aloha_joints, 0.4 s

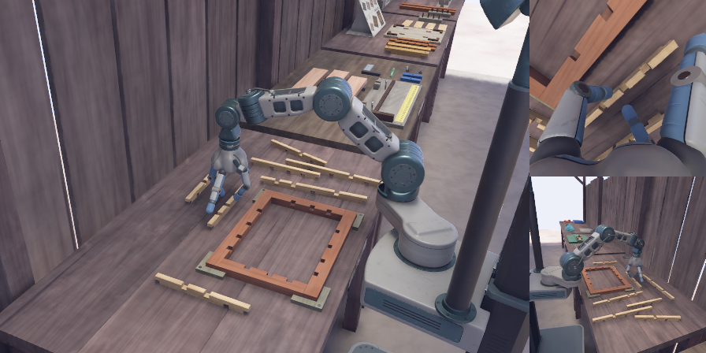R joints 41 -60 43 70 0 67 10, 643 53 53, 0 0 -100, 99 16 0, 30, tips 0 -25 157, 124 0 138, 0 24 157, -124 0 138. Torso joints 536. Base. Camera -117 1122 876, 44 -74 -50, -85 -53 4
[0.709, -1.048, 0.758, 1.214, -0.001, 1.169, 0.180, 0.18, 0.000, -0.025, 0.157, 0.124, 0.000, 0.138, 0.000, 0.024, 0.157, -0.124, 0.000, 0.138, 0.536, 0.000, 0.000, 0.000]

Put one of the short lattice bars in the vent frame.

[0.716, -1.060, 0.801, 1.246, 0.000, 1.094, 0.185, 0.09, 0.000, -0.015, 0.157, 0.124, 0.000, 0.139, 0.000, 0.017, 0.157, -0.124, 0.000, 0.138, 0.536, 0.000, 0.000, 0.000]
